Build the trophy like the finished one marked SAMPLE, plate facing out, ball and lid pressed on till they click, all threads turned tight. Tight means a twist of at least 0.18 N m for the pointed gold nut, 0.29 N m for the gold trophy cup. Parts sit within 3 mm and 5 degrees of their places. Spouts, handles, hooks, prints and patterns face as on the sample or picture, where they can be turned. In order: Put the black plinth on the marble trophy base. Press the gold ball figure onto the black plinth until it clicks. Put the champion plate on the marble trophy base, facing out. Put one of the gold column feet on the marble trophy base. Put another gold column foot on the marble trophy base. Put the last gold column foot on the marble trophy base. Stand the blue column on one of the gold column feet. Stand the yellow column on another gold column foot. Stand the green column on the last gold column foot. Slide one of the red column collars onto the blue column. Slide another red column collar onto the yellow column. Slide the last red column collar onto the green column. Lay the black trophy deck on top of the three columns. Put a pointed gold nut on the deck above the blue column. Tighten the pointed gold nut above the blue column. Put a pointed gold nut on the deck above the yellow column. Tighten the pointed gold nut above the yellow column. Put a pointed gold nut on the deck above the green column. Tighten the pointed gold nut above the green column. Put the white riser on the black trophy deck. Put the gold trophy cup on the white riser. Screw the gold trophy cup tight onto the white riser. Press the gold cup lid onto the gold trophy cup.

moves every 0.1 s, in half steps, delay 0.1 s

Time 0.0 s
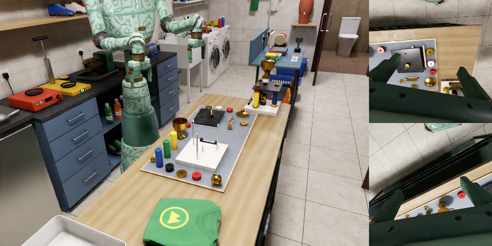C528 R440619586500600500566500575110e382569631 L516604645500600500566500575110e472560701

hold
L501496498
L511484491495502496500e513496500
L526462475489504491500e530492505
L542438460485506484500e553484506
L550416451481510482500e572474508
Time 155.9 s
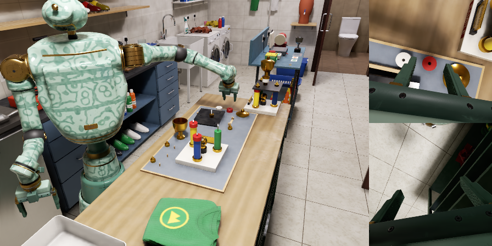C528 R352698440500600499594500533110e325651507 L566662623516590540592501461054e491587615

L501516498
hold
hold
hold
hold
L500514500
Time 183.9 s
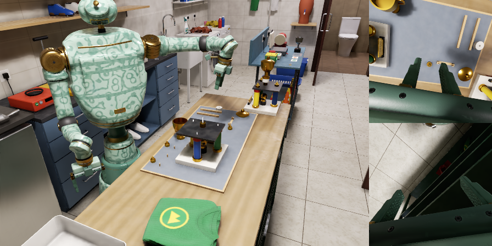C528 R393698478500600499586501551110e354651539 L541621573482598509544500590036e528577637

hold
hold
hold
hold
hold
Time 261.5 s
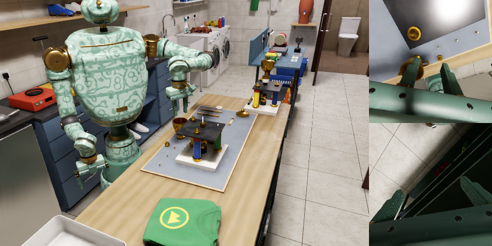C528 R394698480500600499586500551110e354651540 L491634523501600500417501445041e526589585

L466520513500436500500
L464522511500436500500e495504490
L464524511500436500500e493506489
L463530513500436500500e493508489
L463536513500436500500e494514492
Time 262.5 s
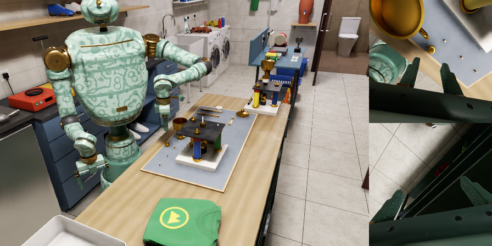C528 R394698480500600500586500551110e354651540 L474657528501600500511500401041e522598582

L499544502
L500522500
hold
hold
hold
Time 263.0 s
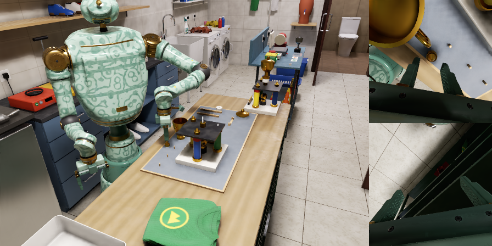C528 R394698480500600499586500551110e354651540 L473668528500600500512500401041e520604583

L502512501
L501528498
L501538498
L501540498
L500534500
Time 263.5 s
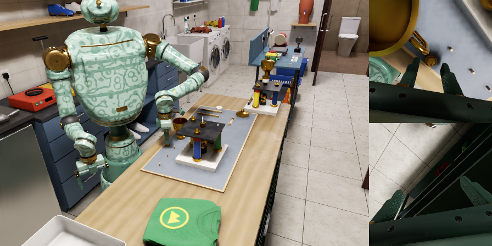C528 R394698480500600500586500551110e354651540 L474675528500600500512500401041e518608584

L500526500
L499514502
hold
hold
L500498500501500498471
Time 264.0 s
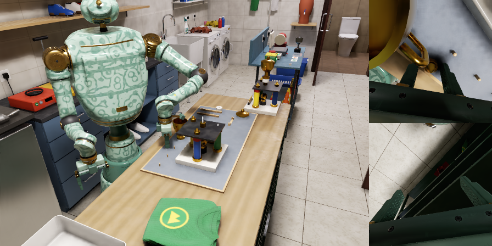C528 R394698480500600499586500551110e354651540 L474679528500600500512500401041e517610585

hold
hold
hold
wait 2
L500480500
L500456500
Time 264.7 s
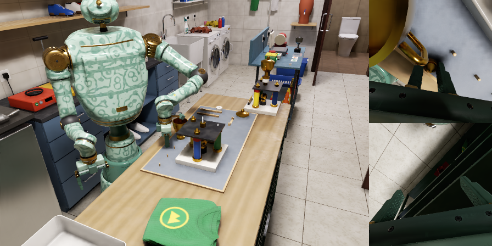C528 R394698480500600500586500551110e354651540 L474678528500600500512500401024e518609584

L500422500
L500396500
L501382498500498500500
L508380496500494500500
L529386488502480501500
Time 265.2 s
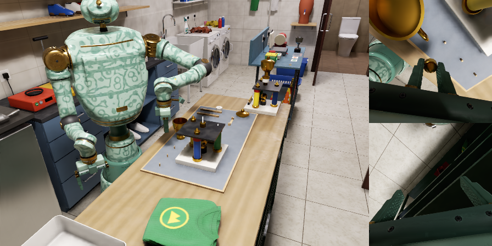C528 R394698480500600500586500551110e354651540 L475651527501600499514499401024e523594582

L555398478502466501500
L580420471502452501500
L595444465500442500500
L603454462498436499500
L606458462498436499500
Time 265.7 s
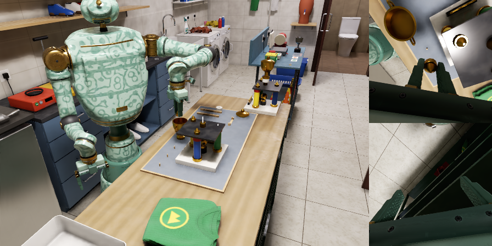C528 R394698480500600499586500551110e354651540 L493633521500600500550500414024e527580584

L605460460500438500500
L605462460498438499500
L605462460500436497500
L602464463500438497500
L588482467500446497500
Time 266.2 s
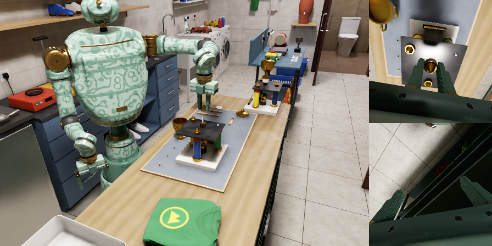C528 R394698480500600499586500551110e354651540 L521623510499600500590501456024e527573583

L569504475500458497500
L541522485498476499500
L517528496
L500520500
L497508500501500498500
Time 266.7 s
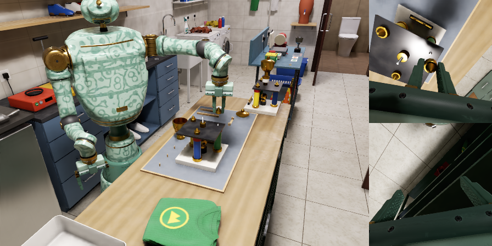C528 R394698480500600499586500551110e354651540 L534626506500600500598500481024e525573578

hold
hold
hold
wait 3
L499500502
hold
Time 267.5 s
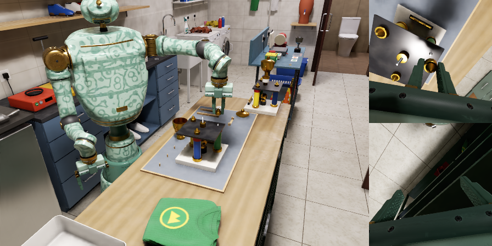C528 R394698480500600500586500551110e354651540 L533626506500600500598500481024e524573578

L499498502
L499498502
L499506502
L499522502
L500536503
L502544501
L500540500
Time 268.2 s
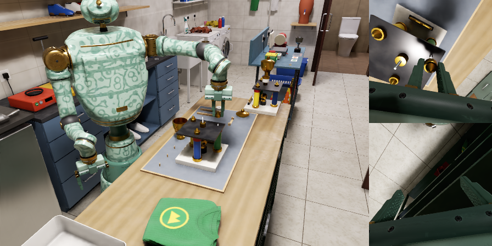C528 R394698480500600500586500551110e354651540 L533630506500600500598500481024e524576578

L500526500
L500514500
L500508500
L498508499
L498508499
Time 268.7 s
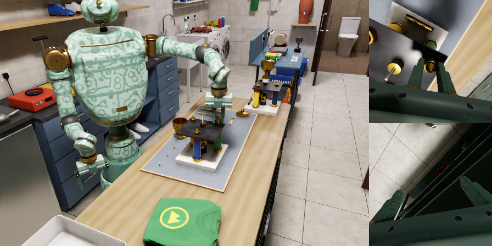C528 R394698480500600499586500551110e354651540 L534637506500600500598500481024e524579578

L499506502
L499502502
hold
hold
L499500502500544500500
L499500502500588500500
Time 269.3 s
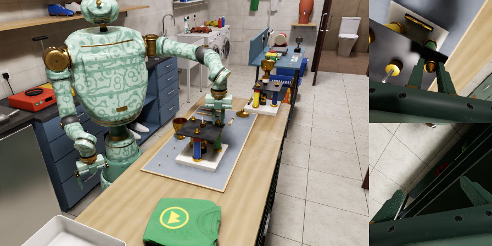C528 R394698480500600500586500551110e354651540 L534639506500600500598500481024e524580578

L499500502500608500500
L499500502500608500500
L499500502500608500500
L499500502500608500500
L499500502500608500500
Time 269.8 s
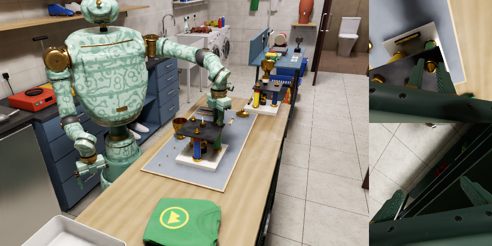C528 R394698480500600500586500551110e354651540 L534639506501600500536500407024e524585578

L499500502500610500500
L499500502500610500500
L499500502500608500500
L499500502502608501500
L499500502502608501500
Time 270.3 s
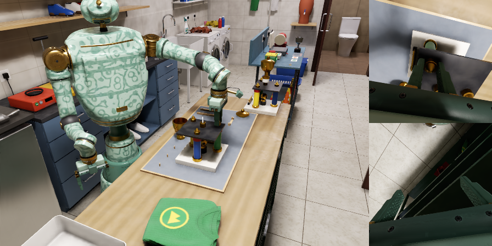C528 R394698480500600500586500551110e354651540 L534639506500600499441500419024e523589578

L499500502500608500500
L499500502500608500500
L499500502500608500500
L499500502500600500500
L499500502500564500500
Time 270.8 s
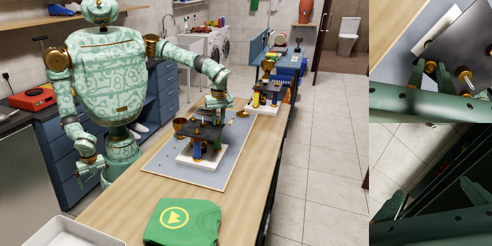C528 R394698480500600500586500551110e354651540 L534639506500600499400500505024e521593577

L499500502500524500500
hold
hold
L499500502500454500512
L499500502500408500500
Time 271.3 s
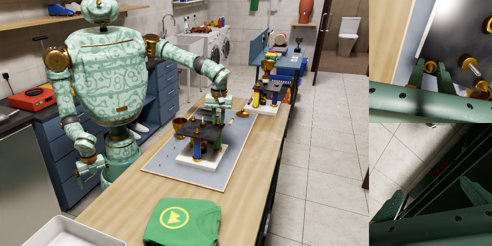C528 R394698480500600500586500551110e354651540 L534639506500600499402500521024e521593577

L499498502500388500500e507480504
L499496502500388500500
L500498503500388500500
L500498500500390500500
L500498500500388500500
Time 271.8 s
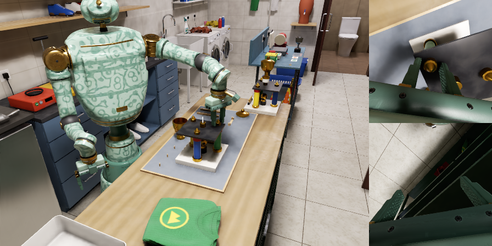C528 R394698480500600499586500551110e354651540 L534639506500600500423500436036e523589578

L500498500500388500500
L499500502500388500500
L499500502500388500500
L500498500500388500500
L500498500500386500500
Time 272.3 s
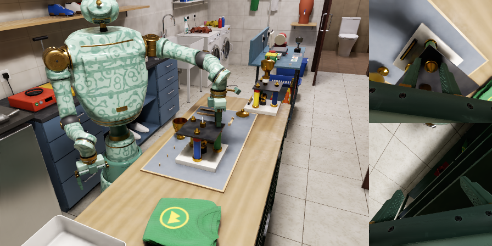C528 R394698480500600499586500551110e354651540 L533639506500600500525500403036e523585578

L500498500500388500500e503478500
L499498502500388500500
L499498502500388500500
L499500502500388500500
L500500500500388500500
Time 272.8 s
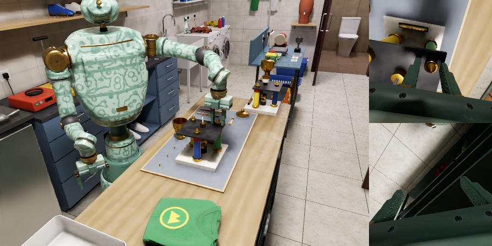C528 R394698480500600499586500551110e354651540 L533639506500600500596500472036e524581578

L500498500500388500500
L500498500500390500500
L500498500500388500500
L499498502500388500500
L499498502499390502500
